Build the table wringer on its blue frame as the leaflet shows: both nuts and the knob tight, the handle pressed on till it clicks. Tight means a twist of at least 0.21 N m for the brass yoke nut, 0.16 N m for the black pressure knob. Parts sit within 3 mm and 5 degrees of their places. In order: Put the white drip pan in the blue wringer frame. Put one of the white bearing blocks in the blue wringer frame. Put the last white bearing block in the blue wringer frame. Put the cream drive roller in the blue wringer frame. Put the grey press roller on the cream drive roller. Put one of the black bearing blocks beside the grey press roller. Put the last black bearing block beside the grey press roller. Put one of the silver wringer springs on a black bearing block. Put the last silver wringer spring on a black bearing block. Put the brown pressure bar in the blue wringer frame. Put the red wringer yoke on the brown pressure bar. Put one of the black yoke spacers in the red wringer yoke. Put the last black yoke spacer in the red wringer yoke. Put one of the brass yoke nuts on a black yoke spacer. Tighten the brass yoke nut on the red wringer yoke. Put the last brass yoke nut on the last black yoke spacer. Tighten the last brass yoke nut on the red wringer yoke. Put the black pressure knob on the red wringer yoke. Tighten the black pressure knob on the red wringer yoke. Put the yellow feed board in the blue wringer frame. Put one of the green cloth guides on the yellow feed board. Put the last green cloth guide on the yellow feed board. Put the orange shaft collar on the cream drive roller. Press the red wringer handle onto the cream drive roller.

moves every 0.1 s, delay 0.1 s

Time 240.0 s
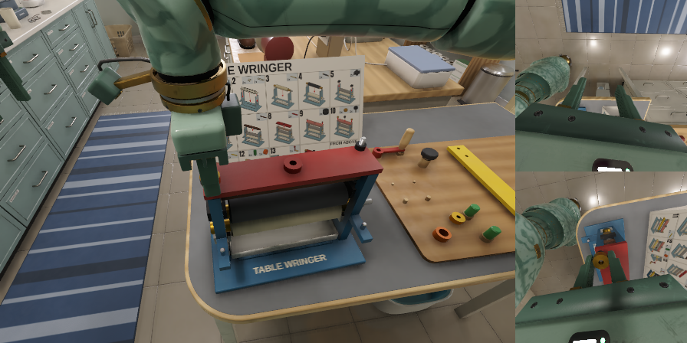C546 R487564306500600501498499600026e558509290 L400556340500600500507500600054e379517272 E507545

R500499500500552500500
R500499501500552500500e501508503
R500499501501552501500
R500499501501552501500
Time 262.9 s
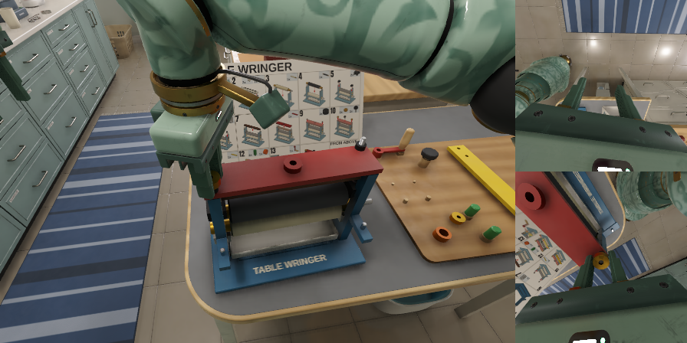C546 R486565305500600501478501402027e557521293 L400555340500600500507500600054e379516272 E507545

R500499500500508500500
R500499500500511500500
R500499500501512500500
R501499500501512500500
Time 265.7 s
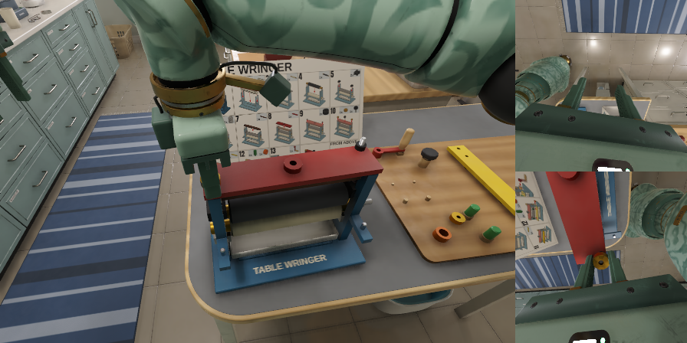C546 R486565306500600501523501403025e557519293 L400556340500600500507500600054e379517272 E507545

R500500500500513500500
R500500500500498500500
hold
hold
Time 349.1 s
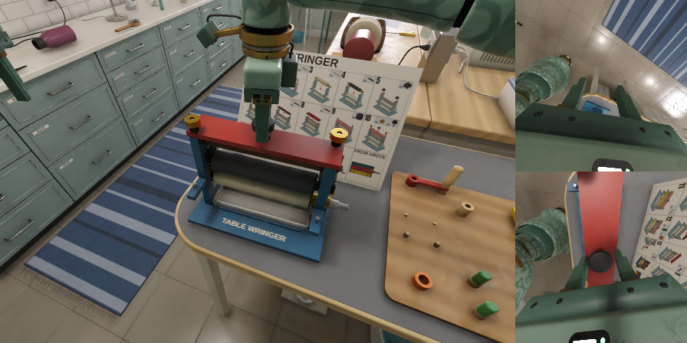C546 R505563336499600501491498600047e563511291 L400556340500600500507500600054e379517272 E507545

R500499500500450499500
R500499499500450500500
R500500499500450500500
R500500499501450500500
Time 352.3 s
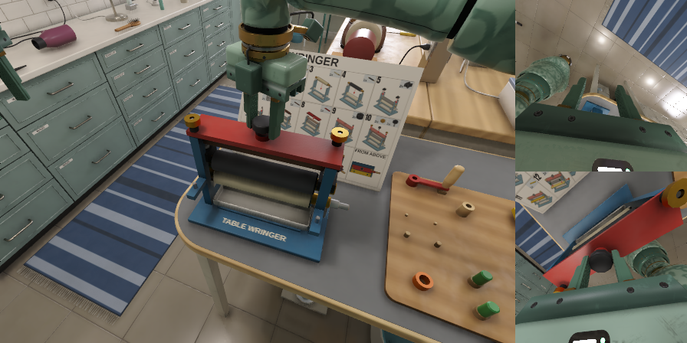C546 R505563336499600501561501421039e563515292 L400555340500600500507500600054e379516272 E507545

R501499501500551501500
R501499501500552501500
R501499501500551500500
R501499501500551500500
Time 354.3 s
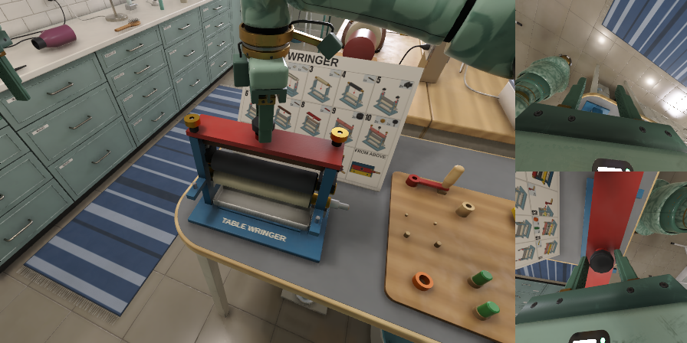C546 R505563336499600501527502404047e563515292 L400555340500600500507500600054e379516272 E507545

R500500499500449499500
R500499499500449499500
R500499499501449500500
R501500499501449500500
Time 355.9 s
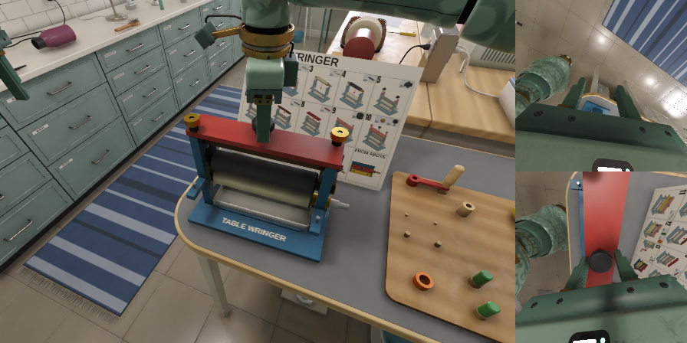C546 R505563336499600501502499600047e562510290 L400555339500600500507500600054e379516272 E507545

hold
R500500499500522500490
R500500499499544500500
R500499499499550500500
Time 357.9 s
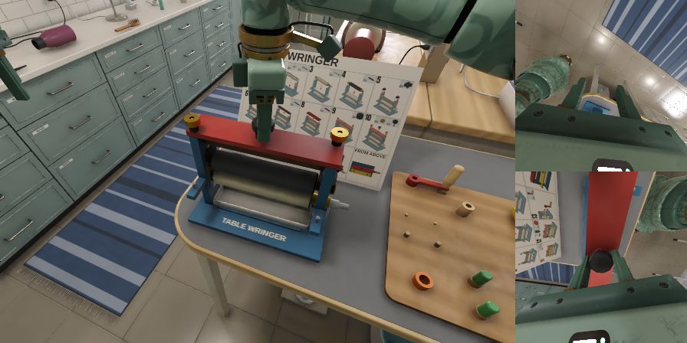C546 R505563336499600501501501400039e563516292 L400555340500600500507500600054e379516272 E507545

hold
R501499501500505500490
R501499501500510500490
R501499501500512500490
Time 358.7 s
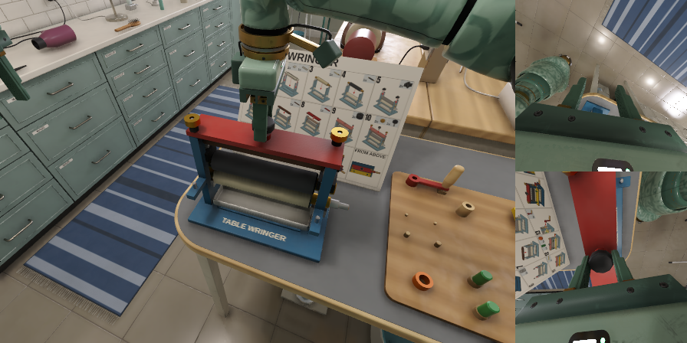C546 R505563336499600501474501403038e563516293 L400555340500600500507500600054e379516272 E507545

R501499501500512500500
R501499501500512500500
R501499501500512500500
R501499501500512501500
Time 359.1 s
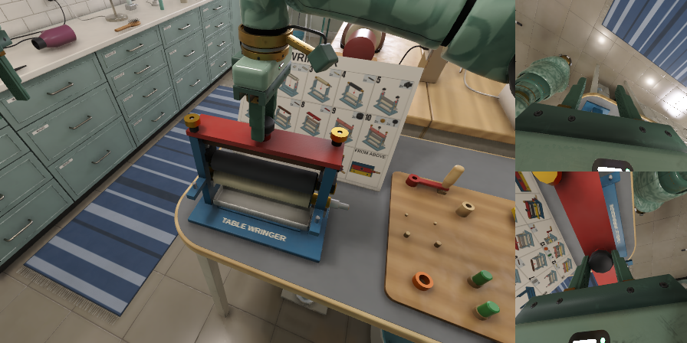C546 R505563336499600501457501410038e563517293 L400555340500600500507500600054e379516272 E507545

R501499501500512501500
R501499501500512500500
R501499501500512500500
R501499501500511501500
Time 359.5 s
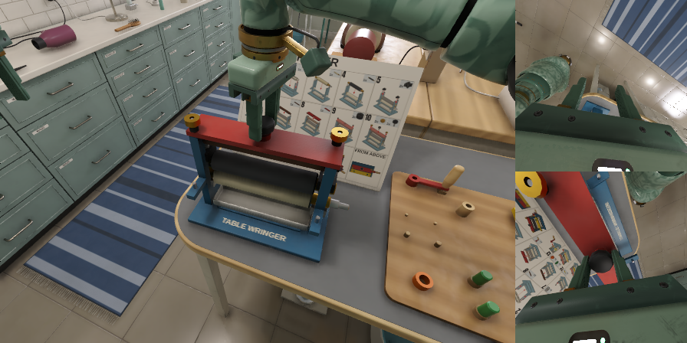C546 R505563336499600501441501419038e563517293 L400555340500600500507500600054e379516272 E507545

R501498501500512501500
R501498501500512500500
R500498501500512500500
R500498501500512501500e499505502
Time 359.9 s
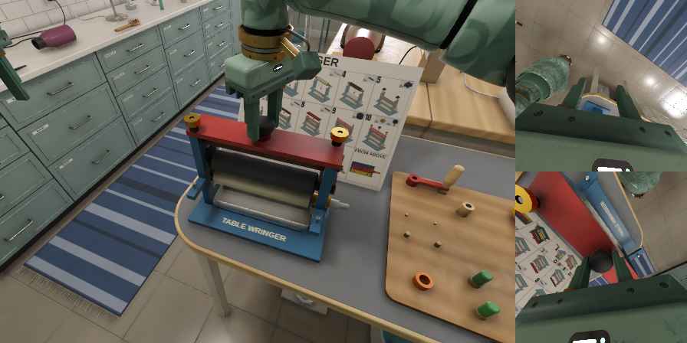C546 R505563336500600501427501432038e563518293 L400555340500600500507500600054e379516272 E507545

R501498501500512501500
R501498501500512501500
R501498501500511501500
R500498501500507501500
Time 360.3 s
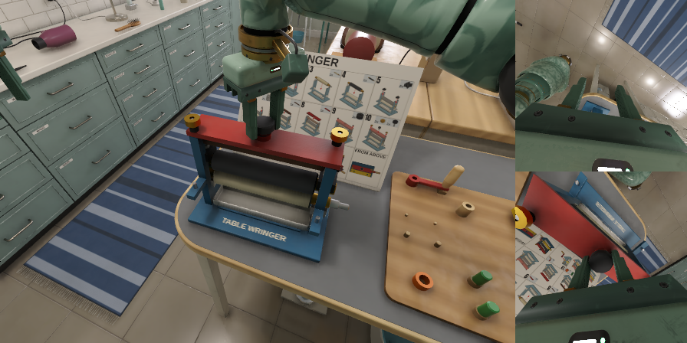C546 R505564336500600501416501445038e563519293 L400555340500600500507500600054e379516272 E507545

hold
hold
hold
R501499500500493501510
R501499500500484501509
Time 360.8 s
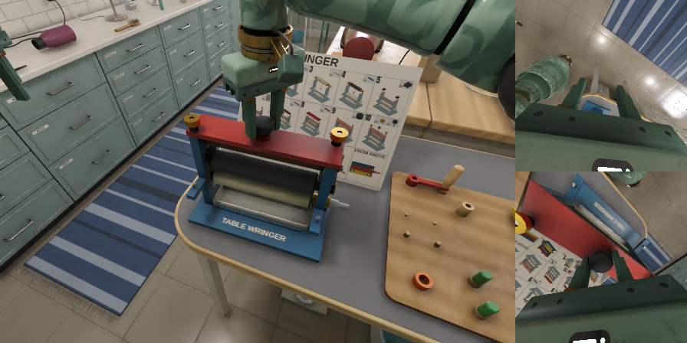C546 R505564336500600501416501446041e564519293 L400555340500600500507500600054e379516272 E507545

R500500500500473500500
R500500499500465500500
R500499499500463500500
R500499499500463500500
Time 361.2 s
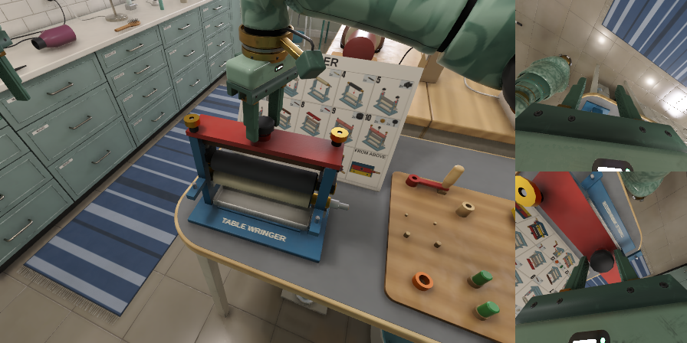C546 R505564336499600501447500415047e564518293 L400555340500600500507500600054e379516272 E507545

R500499499500462500500
R500500499501465500500
R500499499501479500500
R500499500500493499500
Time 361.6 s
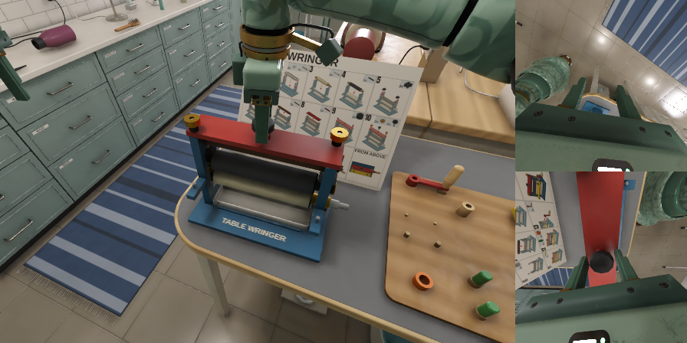C546 R505564336499600501497501400047e564517292 L400555340500600500507500600054e379516272 E507545

hold
R500500499500500500500
hold
hold
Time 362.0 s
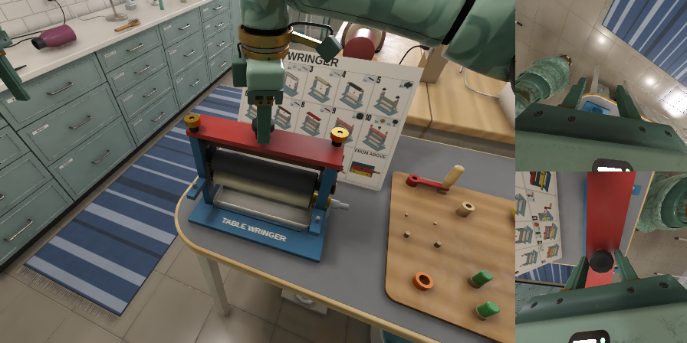C546 R505564336499600501500501400047e563516292 L400555340500600500507500600054e379516272 E507545

R500499500500506500460
R500499500500511500460
R500499499500512500460
R500499500500512500490
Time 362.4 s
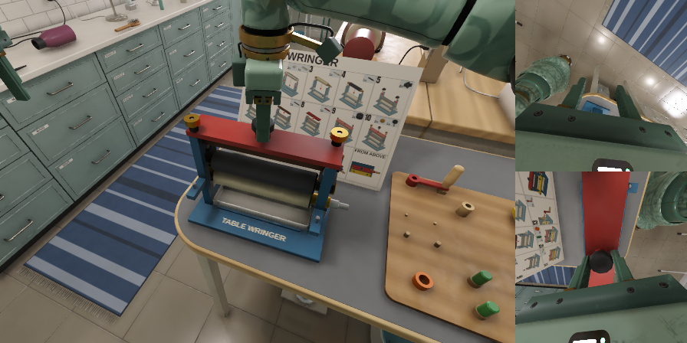C546 R505564336499600501490501400038e563517293 L400555340500600500507500600054e379516272 E507545

R500499500500509500490
R500499499500500500490
hold
hold
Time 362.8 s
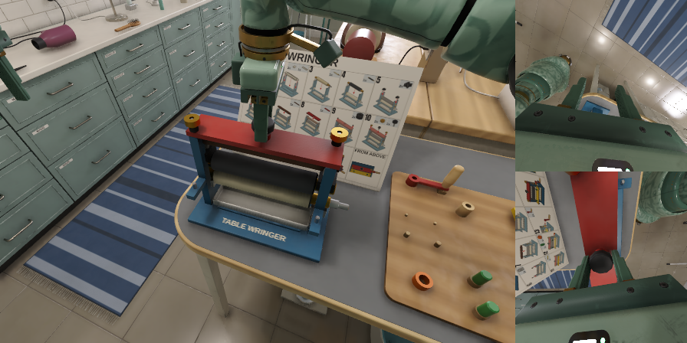C546 R505564336499600501483501402038e563517292 L400555340500600500507500600054e379516272 E507545

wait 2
R500499500500499500521
hold
R500500499
hold
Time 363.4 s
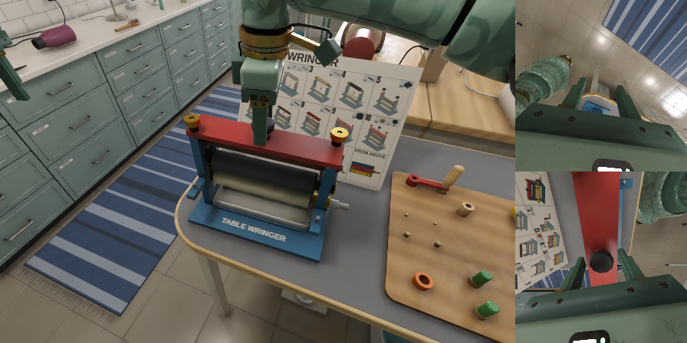C546 R505563336499600501483501401059e563517292 L400555340500600500507500600054e379516272 E507545

hold
R500490499
R500476500
R509468499499496500500
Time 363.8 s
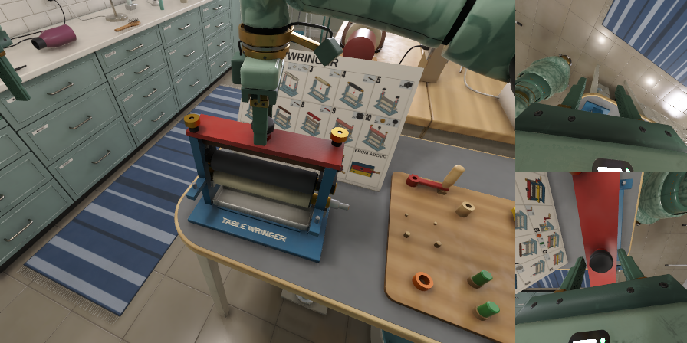C546 R505560336499600501484500401059e562514291 L400555340500600500507500600054e379516272 E507545

R523468497498491500500
R537481496498489500500
R546499494498489500500
R550511494498488500500
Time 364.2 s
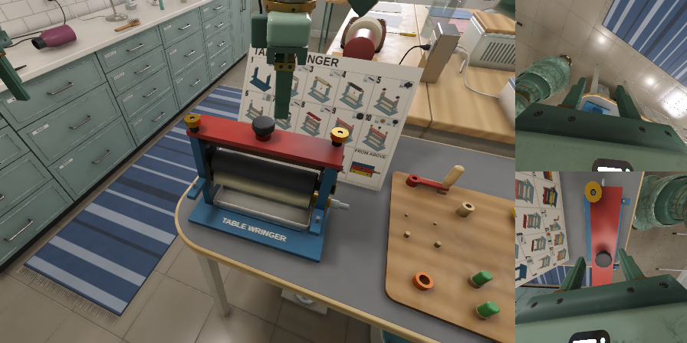C546 R517550335499600498497498400059e574508289 L400555340500600500507500600054e379516272 E507545

R550515494497488500500
R550516493497488499500
R550516493498488499500
R550516494498488499500
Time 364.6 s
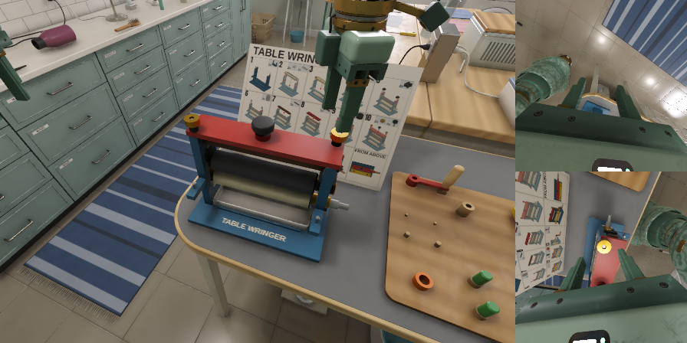C546 R539557332500600495516495401059e593511284 L400555340500600500507500600054e379516272 E507545

R551516494497488499500
R551516494497488499500
R550515494498488499500
R549515494498488499500
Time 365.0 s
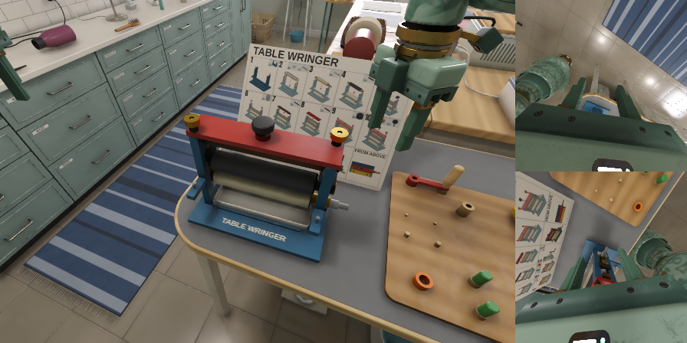C546 R562564330502600492534492406059e607514277 L400555340500600500507500600054e379516272 E507545

R550515494498489498500
R550515494498489498500
R550515494498488499500
R550515494498488499500
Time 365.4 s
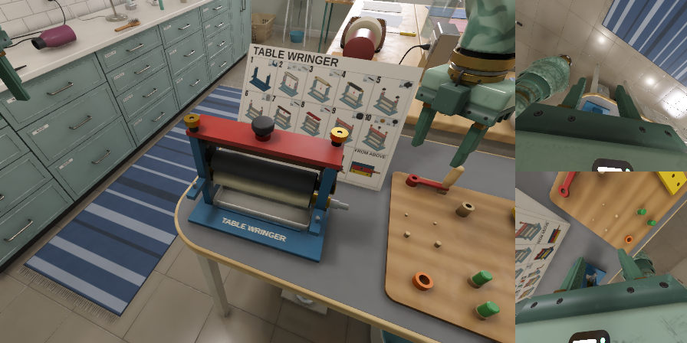C546 R584571327505599490550489414059e617517269 L400555340500600500507500600054e379516272 E507545

R550515494498488498500
R550515494499488498500
R550515495499488498500
R550515495498488498500
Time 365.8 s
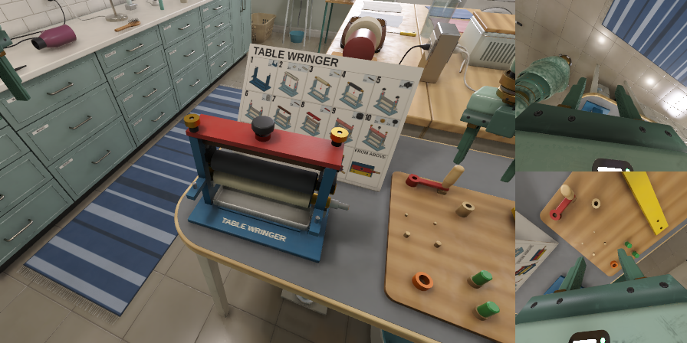C546 R606578325509599489565486425059e624520262 L400555340500600500507500600054e379516272 E507545

R550515495498489498500
R550515495499489498500
R550516494499488498500
R549518495499488498500
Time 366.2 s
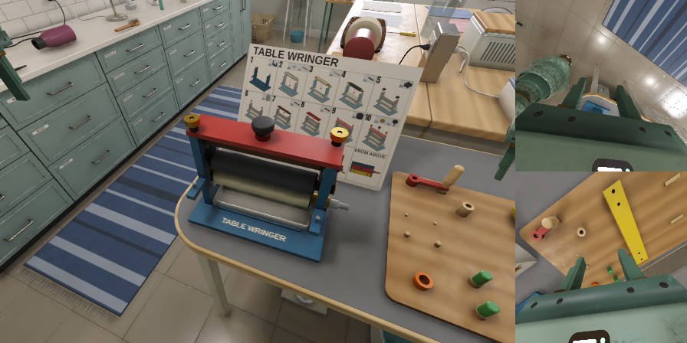C546 R629585323513598488577482439059e628524257 L400555340500600500507500600054e379516272 E507545

R547522496500488497500
R539528497500488497500
R529534497499489498500
R518533498500491498500
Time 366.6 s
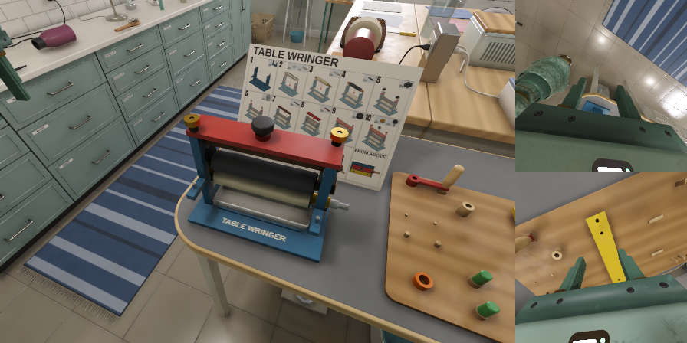C546 R648597321518598489586479454059e629531257 L400555340500600500507500600054e379516272 E507545

R508528499501493498500
R502518500501496499500
R500507500500498500500
hold
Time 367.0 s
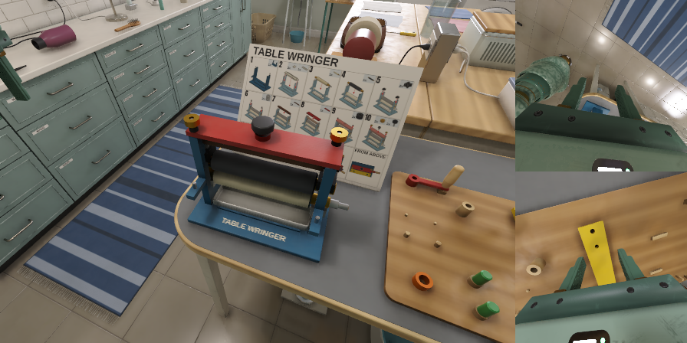C546 R652608321521597491590478462059e630535257 L400555340500600500507500600054e379516272 E507545

hold
hold
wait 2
R500510499
R501520499501501500500
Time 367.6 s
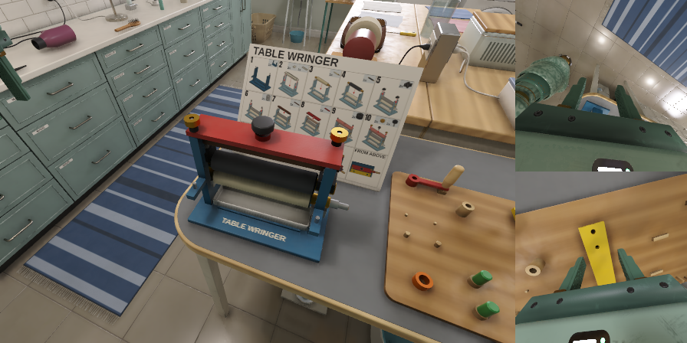C546 R652608321521597491590478462059e630535257 L400555340500600500507500600054e379516272 E507545

R501521499
R501518499
R500514499
R500510499
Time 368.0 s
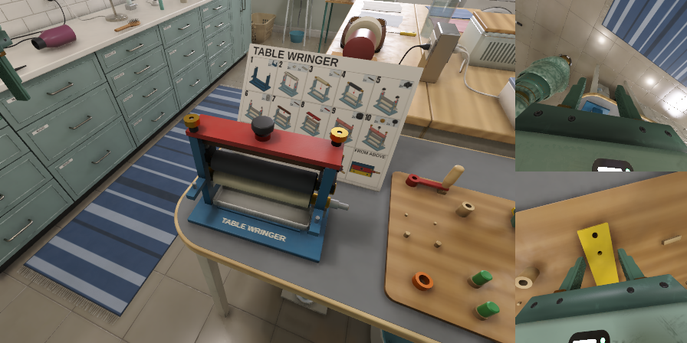C546 R652617321520597491589478461059e629540258 L400555340500600500507500600054e379516272 E507545

R500505499
hold
hold
R500500499
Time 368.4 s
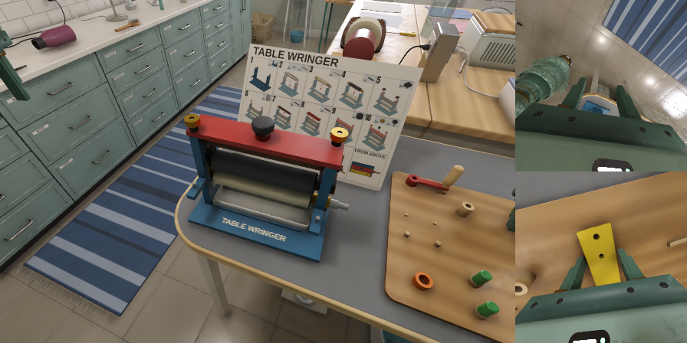C546 R652619321520598492589478461059e629540259 L400555340500600500507500600054e379516272 E507545

R500498499
hold
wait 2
R500499500500500500460
R500499500500500500460
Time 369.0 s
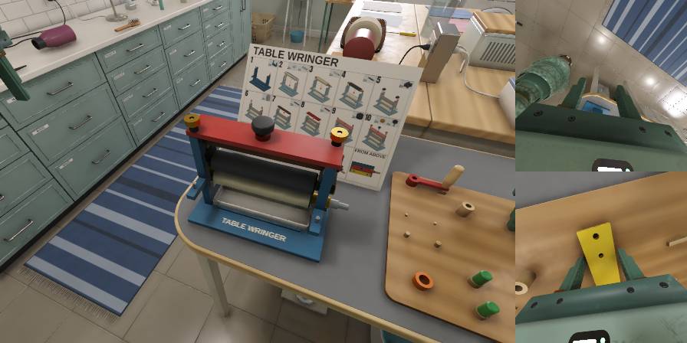C546 R652618321520598492589478461059e629540258 L400555340500600500507500600054e379516272 E507545

R500499499500500500460
R500499499500500500490
R500499499500500500490
R500499500500500500490
hold
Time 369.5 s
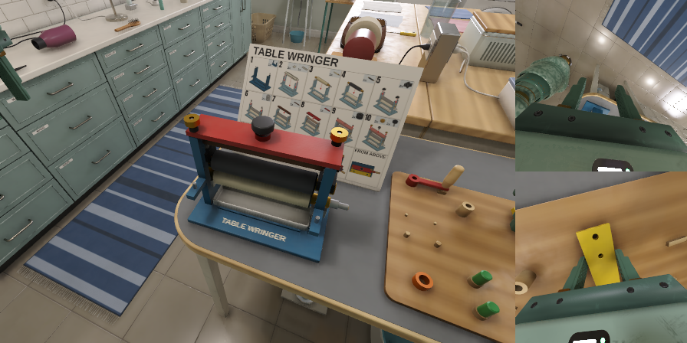C546 R652618321521598492589478461050e629540258 L400555340500600500507500600054e379516272 E507545

hold
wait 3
R500484500
R499467500
R498454500
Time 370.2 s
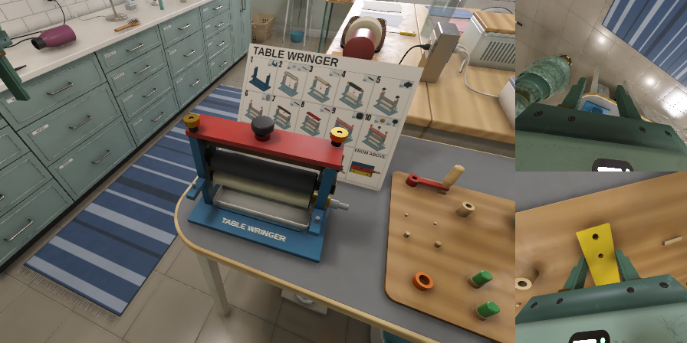C546 R652611321521598492589478461050e630536257 L400555340500600500507500600054e379516272 E507545

R497448500
R494446499
R488447498
R481449498500500500500e498473494 Le500500500
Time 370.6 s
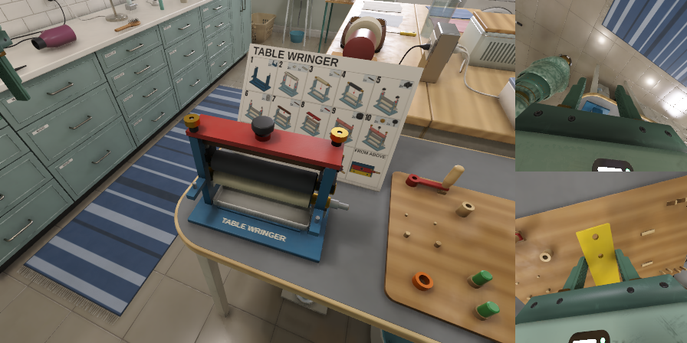C546 R649588321520598492590478461050e631526253 L400555340500600500507500600054e379516272 E507545

R474452497500498499500
R466457496499493499500
R459464495499488500500
R454471494499486499500
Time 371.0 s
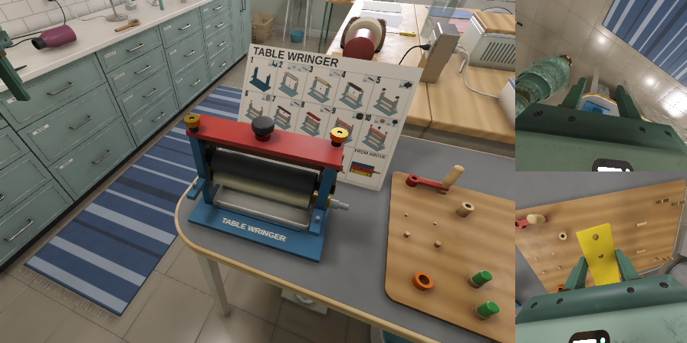C546 R635570319523597495593477471050e630516250 L400555340500600500507500600054e379516272 E507545

R451477494498486499500
R448483494498486500500
R446488494499486500500
R446491493499486499500
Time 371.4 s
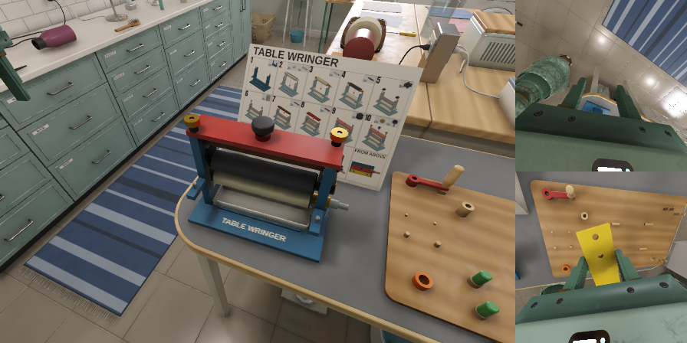C546 R612562316525597499596475491050e627510250 L400555340500600500507500600054e379516272 E507545

R445492493499485499500
R445492494500485500500
R445493494500486500500
R445493493499486499500
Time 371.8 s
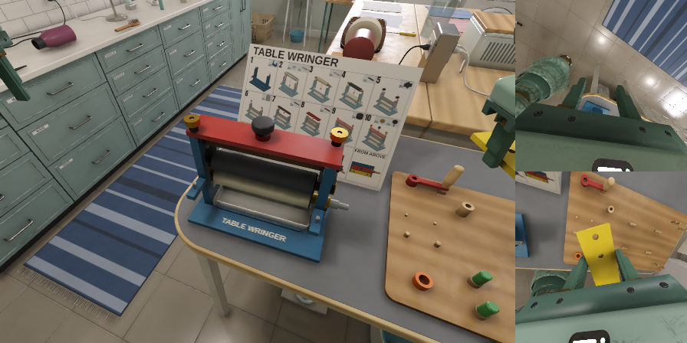C546 R588559314527596505595473512050e621506257 L400555340500600500507500600054e379516272 E507545

R445493493499485499500
R444493494500485500500
R444493494500486500500
R445493493499486500500
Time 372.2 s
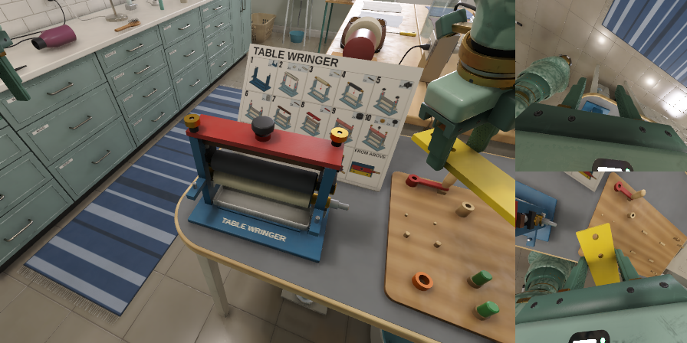C546 R564556311527596511590470532050e610501266 L400555340500600500507500600054e379516272 E507545

R445493493500485499500
R444493494500485499500
R448493494500487500500
R468496496500492501500
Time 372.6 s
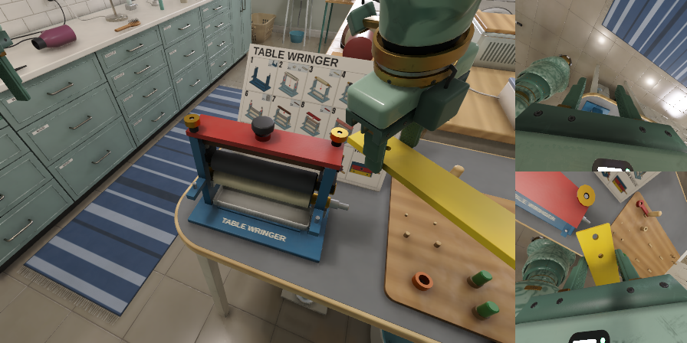C546 R541553308526595517580469550050e595496275 L400556340500600500507500600054e379516272 E507545

R489499498
hold
hold
R499499499
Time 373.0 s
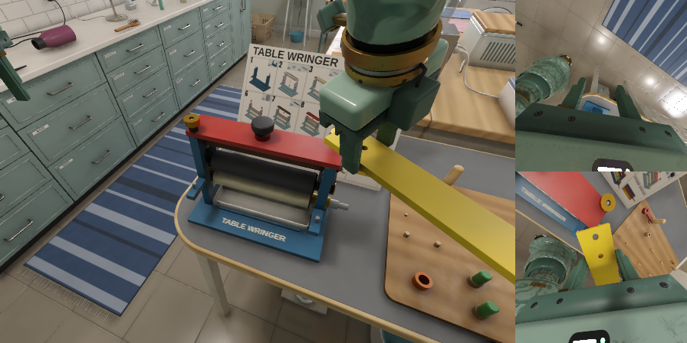C546 R538553308525595518579470552050e593496275 L400555340500600500507500600054e379516272 E507545

R499499499500499499500
R487498498500496499500
R465495496500491499500
R449492494500487499500
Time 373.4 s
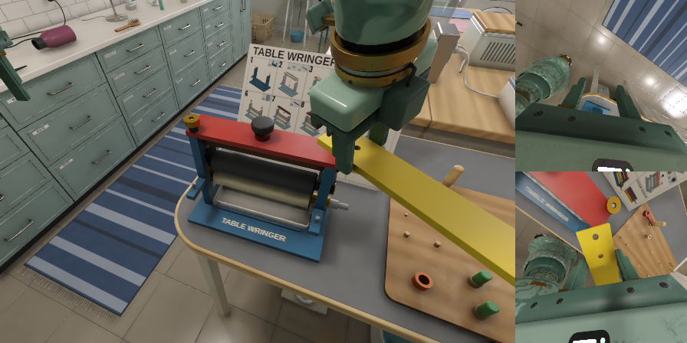C546 R531552307525595519575469558050e586495277 L400555340500600500507500600054e379516272 E507545

R445492493501486499500
R445493493501486499500
R445492493501486500500
R445492494501485500500
